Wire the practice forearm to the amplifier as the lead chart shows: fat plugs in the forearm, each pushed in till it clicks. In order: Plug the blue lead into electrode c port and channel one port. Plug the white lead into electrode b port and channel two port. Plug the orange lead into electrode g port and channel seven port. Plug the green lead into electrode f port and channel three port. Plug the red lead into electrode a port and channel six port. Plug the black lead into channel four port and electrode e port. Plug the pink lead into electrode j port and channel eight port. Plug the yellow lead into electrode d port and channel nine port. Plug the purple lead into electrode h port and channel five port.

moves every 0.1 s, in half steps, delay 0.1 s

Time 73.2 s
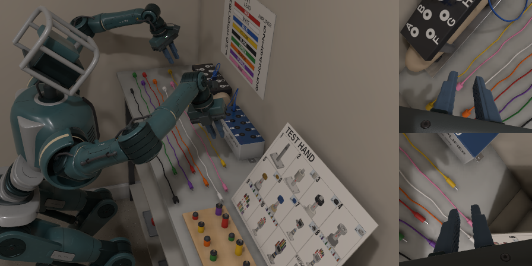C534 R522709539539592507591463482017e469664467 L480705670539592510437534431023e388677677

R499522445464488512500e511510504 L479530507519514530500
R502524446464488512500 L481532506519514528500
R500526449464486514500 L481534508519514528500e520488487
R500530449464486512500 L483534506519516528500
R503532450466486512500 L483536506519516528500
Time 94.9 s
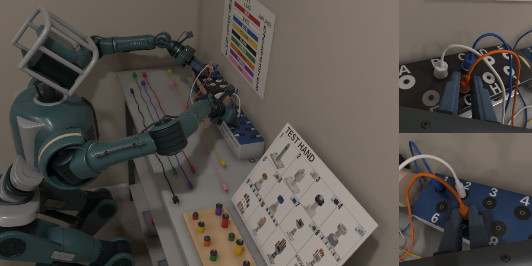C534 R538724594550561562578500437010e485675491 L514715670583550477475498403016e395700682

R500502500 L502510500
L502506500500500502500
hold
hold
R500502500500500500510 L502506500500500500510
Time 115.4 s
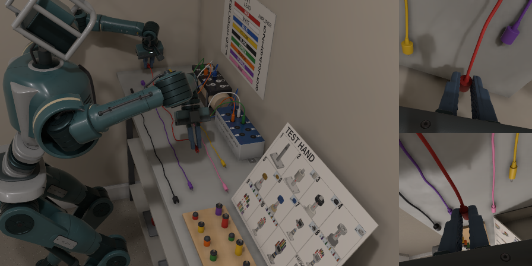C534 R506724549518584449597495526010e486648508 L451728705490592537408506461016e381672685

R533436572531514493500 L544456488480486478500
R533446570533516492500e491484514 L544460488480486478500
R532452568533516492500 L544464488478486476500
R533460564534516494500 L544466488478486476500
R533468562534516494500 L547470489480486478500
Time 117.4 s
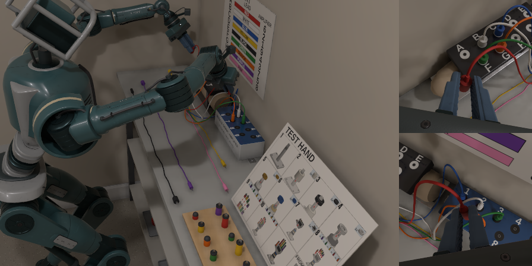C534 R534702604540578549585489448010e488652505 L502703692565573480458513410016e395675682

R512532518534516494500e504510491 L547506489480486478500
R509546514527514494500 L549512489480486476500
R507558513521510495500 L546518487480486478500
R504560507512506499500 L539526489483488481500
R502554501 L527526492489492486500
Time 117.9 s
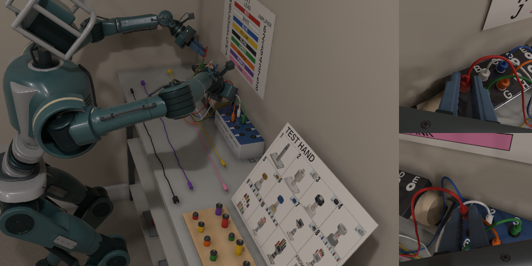C534 R537713608550562561578499437010e490658505 L514706689581555478472503404016e398682682

R500540500 L514518497494496493500
R500530500
R502514500
hold
hold
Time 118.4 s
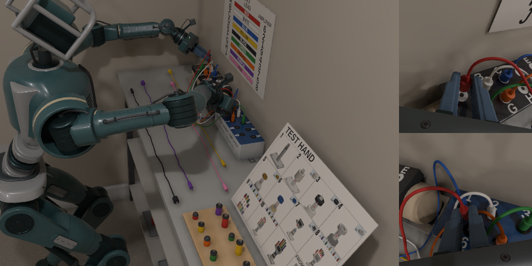C534 R537720608550561561577500437010e492662505 L517709689584550478474500403016e398684681

R500508498
hold
R500506498498500500500 L500502500498500500500
R497498497500500500500 L500510498496500499500
R492492492500500498500 L498518499
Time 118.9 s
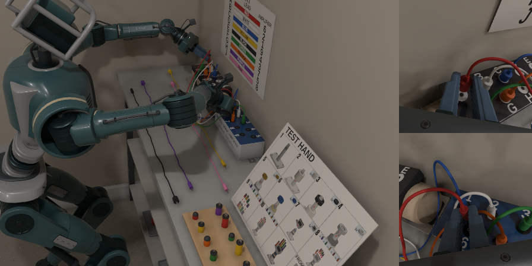C534 R537720608550561561577500437010e492662505 L517709689584550478474500403016e398684681

R489490486 L498516499
R487492487 L500512500
R491500490 L500510500
R497506495e499496496 L500512500
R500510498 L500514500
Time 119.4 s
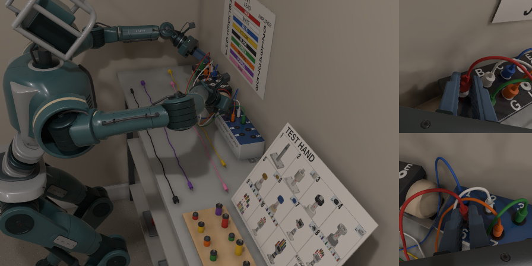C534 R534719605551560561577499437010e491662501 L517713688584549477474499403016e398686681

R500512500 L500520500
R500522500 L500526500499500504500
R500528500500500502500 L500532500497500507500
R501532498497500505500 L502538500498502509500
R501534498496500507500 L501542498500502510500
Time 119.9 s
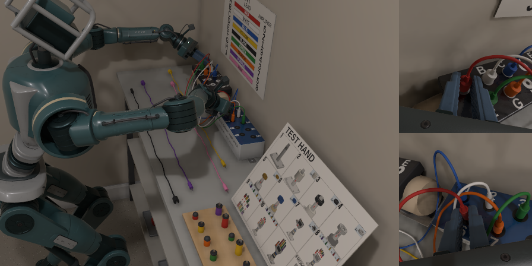C534 R534722605551560562578500437010e492664501 L516714688584549477475498403016e398687681

R501540498494500508500 L500536498
R500544498492502508500 L498532500
R499538496 L500520500499500506500
R497532495 L500510500501500504500
R499522496495500503500 L502504500500500502500
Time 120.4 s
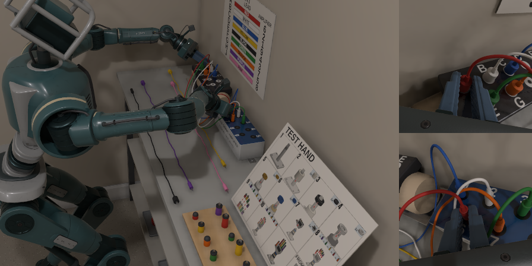C534 R534724605550561562578501437010e492665502 L516715688584549477474498403016e398688681

R500512498496500501500e499496504 L502502500
R502506500498500500500e499494502 L502500500
R502502500e499494502
Re500496502 Le499492502
hold
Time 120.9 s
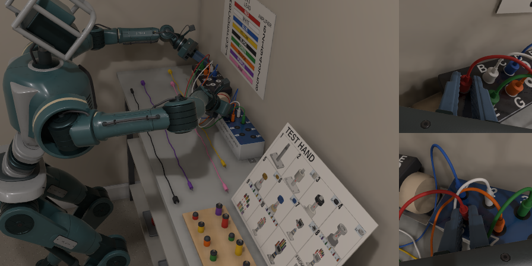C534 R534724605550561562578500437010e492664502 L516715688584550477475498403016e398687681

hold
hold
R502502500500500498510 L500500500500500500510
R502502500500500498507 L500500500500500498507
R500500500
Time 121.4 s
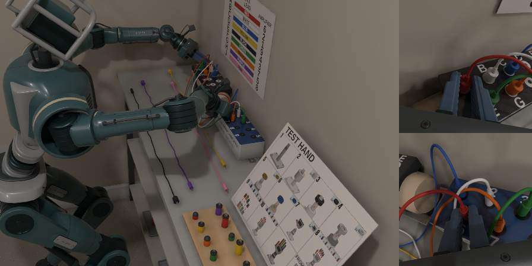C534 R534724605550561561578500437014e492664502 L516715688584550477474498403021e398687681

L500502500500500500500
R495492497 L496492501
R491472488 L482468502
R482450477 L464444502
R471434462e485454452 L442428497502502501500
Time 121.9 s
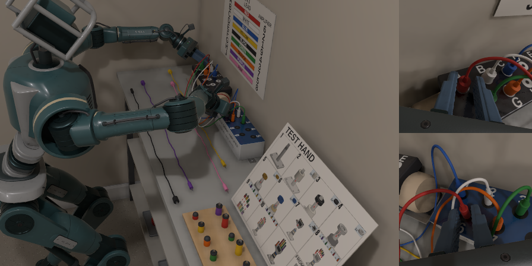C534 R534722604550561561578499437017e492663500 L515713688584549477474498403023e396686682

R461434447498500500500e478448441 L430432490506504507500
R456440434490496502500 L421444486514508515500
R452452427481490505500 L420458482521514522500
R451464423475486506500 L424474481524516525500
R453474421471484507500 L430486481525516527500
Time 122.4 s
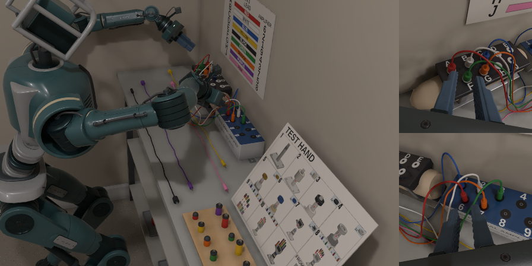C534 R524705590548565559580496440017e485650485 L497697686578559478469505405023e381677685

R455484420469482507500e467474446 L434494480525514527500
R457492422469482507500e470480451 L436498482525514527500
R458498424468482505500 L438504482525516527500
R460500425468482505500 L443508483525516527500
R464504426467482508500 L445512482525516527500
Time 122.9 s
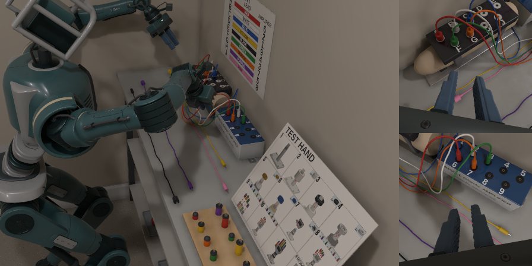C534 R512701569536581546588486455017e477644471 L479695681559579484454516413023e375672685

R465508428467484508506 L445514484525514527494
R467510430468484505500 L447516486524514525500
R467514430468484505500 L447518486524514525500
R469516429469482507500 L449520485525516527500
R471518429469482507500e483498481 L451522485525516527500
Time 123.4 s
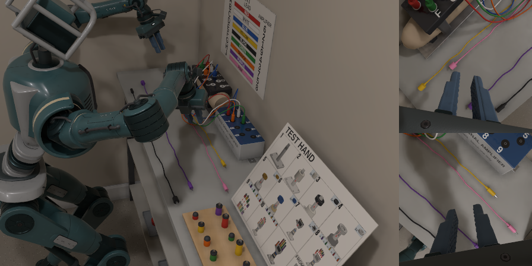C534 R503703550526593526594481473023e473645462 L465698677537593497439522424017e373671685

R474520430468484505500 L454526486525514527500e500488498
R474522432468484505500 L454528486525514527500e504492499
R474524434467484508500 L454528488525514527500e506494499
R477526436469484507500e502516489 L457532490522514526500
R477530438468484505500e506526488 L458534489522514526500
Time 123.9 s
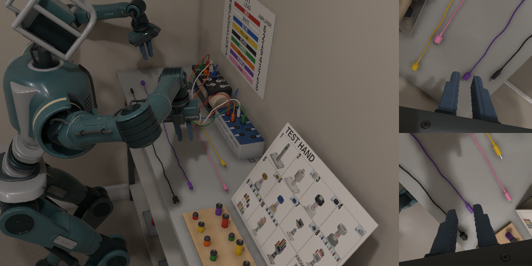C534 R496708532518598502598482494023e469645458 L452705673515598515424521439017e374669685

R480532439468484505500 L460536489524514525500
R482534441468484505500 L463542490525514527500
R485536444468484505500 L465544492525514527500
R485542446469482507500e514524499 L468548493524514525500
R488550449469482507500e519528502 L472552494524514525500
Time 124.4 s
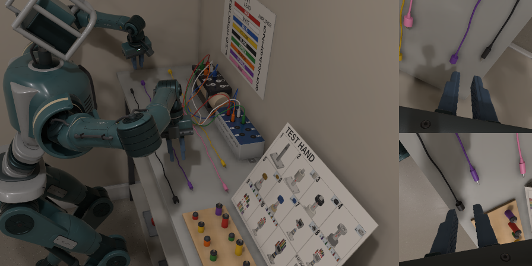C534 R491716516515596477598488513023e470650455 L442715671496593536412514454017e378669685

R492556455470484505500 L476558495524514525500
R495560462470486505500 L483562496522514526500e546498493
R501556477476488503500 L491560498520512522500e546490493
R504544489484490504500 L498550500516510515500e543488490
R503524497492496502500 L500528500
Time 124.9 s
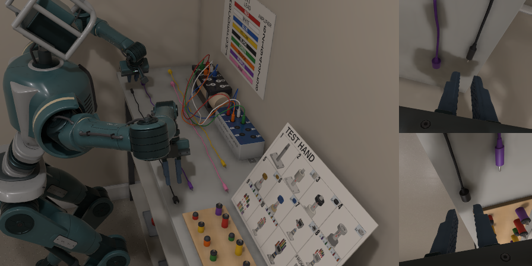C534 R489731505515587454596499529023e477656461 L436731670482580557405501468017e390669683

L500508500
hold
hold
R502512489e499518486 L497510503500502500500
R506524480e497534476 L493520506500504500500
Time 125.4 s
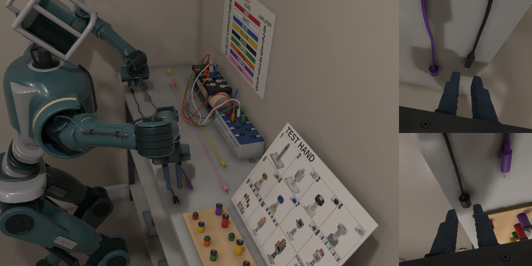C534 R489733505515587452595500530023e478656462 L436733670481579559405500469017e391669683

R504530483 L495526503
R503530493 L500528500
R502526500 L500526500
R500522502e507516504 L500522500
R500514500e503522497 L500514500
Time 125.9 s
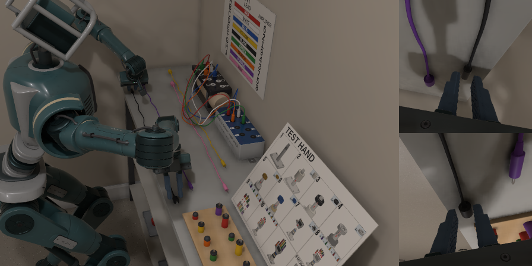C534 R490740502515587452595500530023e478662460 L435740670482579559404500471017e391672683

R500512500e503520495 L500510500
L500506500
hold
hold
R500504500502500500477 L502502500500500500483
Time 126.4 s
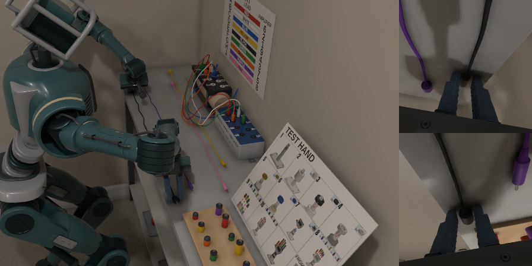C534 R490742502515586452595500530023e479665459 L435742670482579559404500471017e391672683

hold
hold
R502504501500500500500
R502490501502502500500 L501486498
R505466503504502499500 L503462493
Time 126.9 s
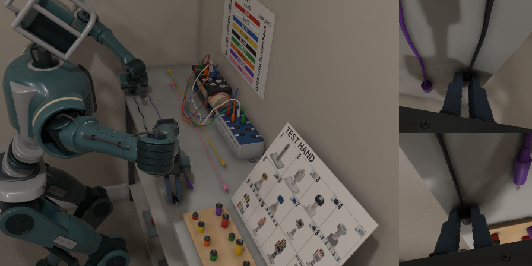C534 R489742502515586452595500530016e479665459 L435742670482578559404500471011e392672683

R503448505512504497500 L505432485495498497500
R504446507521510495500 L510414473490494492500e489458496
R506452509528514496500 L518408461484490485500e490444492
R509460510530514495500 L524412451481486480500e495440487
R507464513529514493500 L527422447478484476500e495446487
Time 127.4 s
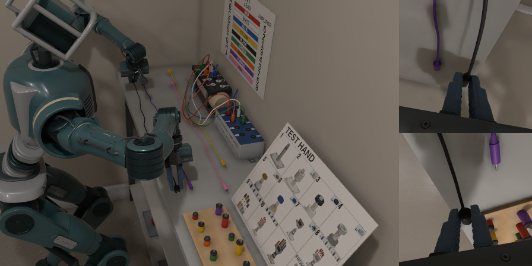C534 R491731504514592464597494523016e472664451 L438725665485583553406504467011e389664682

R507468513529514493500 L530434446476482477500e499460488
R509470512530514495500 L534444445476484477500
R509474514530514495500 L537452446476484477500
R509474514530514495500 L539458448476484475500
R509476514530514495500 L541462447476484475500
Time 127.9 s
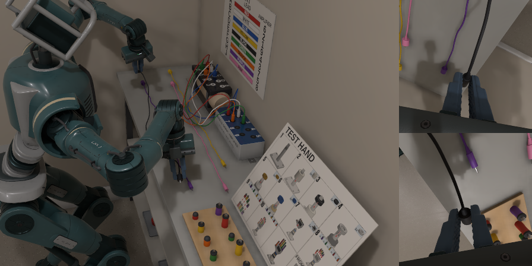C534 R493723507516598488599485507016e463668442 L446708650498594533414515451011e389654680

R512478516530514495500 L543466447476484475500
R512478516529514493500 L545470448476484475500
R512478516529514493500 L547474448476484475500
R512478518529514493500 L549476447476484475500
R512480518530514495500 L552480449476484475500
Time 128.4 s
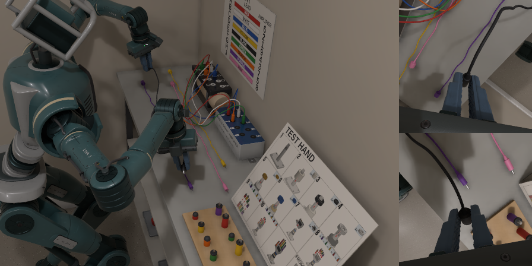C534 R496716512522597514597479488016e455674435 L459698635518598511428521434011e393652678

R512480518530514495500 L554482450476484475500
R515480519530514495500 L556484450476484475500
R515480521529514493500 L560486449474484475500
R515480521529514493500 L562488449476484475500
R515482521530514495500 L564490448476484475500
